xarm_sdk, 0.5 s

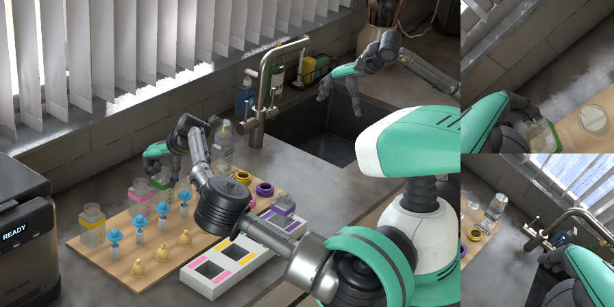R 463 -347 254, 0 0 -100, 100 0 0, 96, tips 15 -12 123, 21 106 124, 4 106 125, -13 107 122, -28 104 102. L 704 56 88, 1 1 -100, -100 -1 -1, 43, tips 15 -17 124, 24 -75 125, 7 -75 125, -10 -40 63, -21 -39 57. Base. Camera -423 1208 1131, 53 -67 -51, -76 -65 7
right.set_servo_cartesian([463.1, -347.4, 254.1, 179.8, 0.1, 90.1])
right.set_gripper_position(850)
right.move_thumb(15.0, -12.0, 123.1)
right.move_index(21.1, 105.6, 124.2)
right.move_middle(4.0, 106.3, 125.3)
right.move_ring(-12.5, 106.7, 121.6)
right.move_little(-28.1, 104.4, 102.2)
left.set_servo_cartesian([704.0, 55.8, 87.5, -179.7, 0.8, -89.6])
left.set_gripper_position(380)
left.move_thumb(15.0, -17.0, 124.3)
left.move_index(23.7, -74.8, 125.3)
left.move_middle(6.7, -75.1, 125.3)
left.move_ring(-10.0, -40.4, 63.4)
left.move_little(-21.1, -38.9, 57.1)
base.move(0.0, 0.0, 0.0)

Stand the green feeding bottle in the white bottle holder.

left.set_servo_cartesian([703.1, 55.4, 137.4, -179.7, 0.8, -89.6])
left.set_gripper_position(247)
left.move_thumb(17.0, -37.9, 120.3)
left.move_index(22.7, -63.4, 123.3)
left.move_middle(5.6, -63.2, 122.4)
left.move_ring(-9.9, -40.4, 58.8)
left.move_little(-20.8, -39.7, 53.0)
base.move(-0.1, 0.0, 0.0)
